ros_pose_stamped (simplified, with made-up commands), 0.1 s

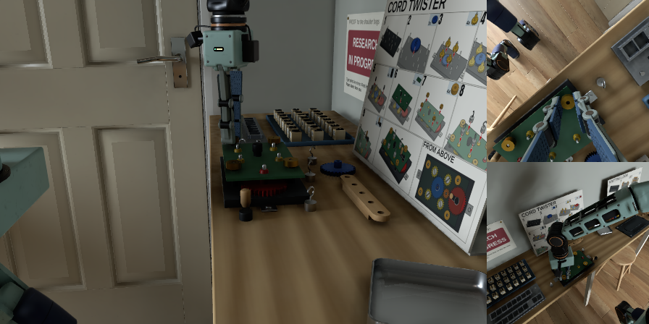R 438 191 70, -1 1 -100, 43 90 0, 22. Base. Camera 401 -610 261, 7 95 -30, 100 -8 -2
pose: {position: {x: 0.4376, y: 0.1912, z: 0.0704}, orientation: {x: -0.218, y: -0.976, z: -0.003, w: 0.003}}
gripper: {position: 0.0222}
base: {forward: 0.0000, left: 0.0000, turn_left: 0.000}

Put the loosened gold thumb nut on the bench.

pose: {position: {x: 0.4375, y: 0.1901, z: 0.0714}, orientation: {x: -0.014, y: -1.000, z: -0.002, w: 0.004}}
gripper: {position: 0.0135}
